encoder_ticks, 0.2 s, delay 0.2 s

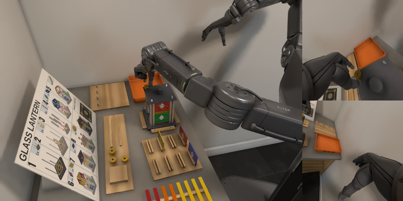R joints 11 124 13 132 98 -67 67, 400 -309 251, 0 0 -100, 95 -32 0, 81, tips 13 -10 103, 18 89 104, 3 90 105, -11 90 102, -24 88 86. L joints 107 13 -103 59 113 -55 -8, 642 -21 178, 0 0 -100, -62 78 0, 21, tips 13 -16 104, 12 -63 106, 5 -36 62, -8 -34 55, -18 -33 50. Torso joints 656. Base. Camera 450 691 695, 19 -75 -64, -97 -23 -1
2175,3464,2192,3545,3158,1285,2815,81,13,-10,103,18,89,104,3,90,105,-11,90,102,-24,88,86,3268,2192,882,2724,3336,1426,1961,21,13,-16,104,12,-63,106,5,-36,62,-8,-34,55,-18,-33,50,656,0,0,2048

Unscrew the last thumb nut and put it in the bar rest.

2175,3464,2191,3545,3157,1285,2816,81,13,-10,103,18,89,104,3,90,105,-11,90,102,-24,88,86,3261,2194,857,2740,3340,1456,1965,20,13,-16,104,12,-63,106,5,-36,62,-8,-34,55,-18,-33,50,656,0,0,2048
